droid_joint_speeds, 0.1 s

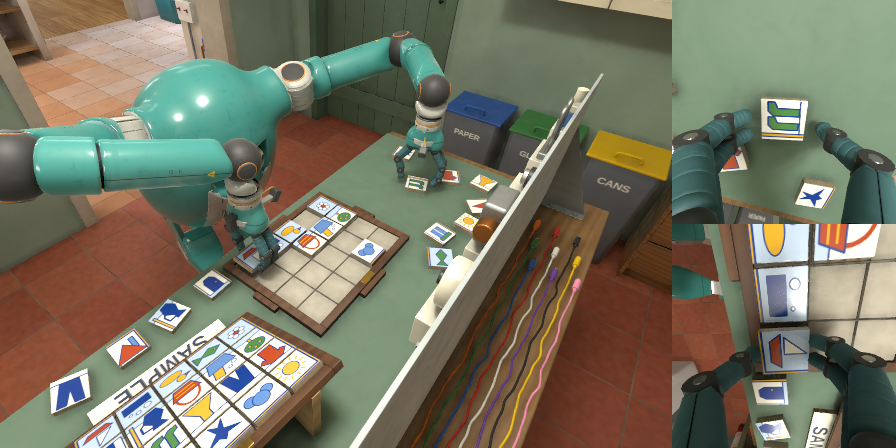R joints 144 72 -102 125 115 -76 67, 395 -146 55, -6 -1 -100, 99 15 -6, 51, tips 0 -34 145, 12 34 147, -12 34 147. L joints 102 96 -64 113 -77 91 -108, 460 339 46, 0 0 -100, -88 -47 -1, 69, tips 0 44 146, 12 -43 147, -12 -43 147. Torso joints 365. Base. Camera 907 -423 657, -51 52 -68, 70 71 2

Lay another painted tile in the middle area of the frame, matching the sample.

[-0.07, 0.00, -0.03, 0.05, -0.09, 0.07, 0.04, 0.72, 0.000, 0.000, 0.000, 0.000, 0.000, 0.000, 0.000, 0.000, 0.000, -0.08, -0.02, -0.03, 0.03, -0.07, -0.10, 0.02, 0.51, 0.000, -0.019, 0.000, 0.000, 0.018, 0.000, 0.000, 0.018, 0.000, 0.000, 0.000, 0.000, 0.00]
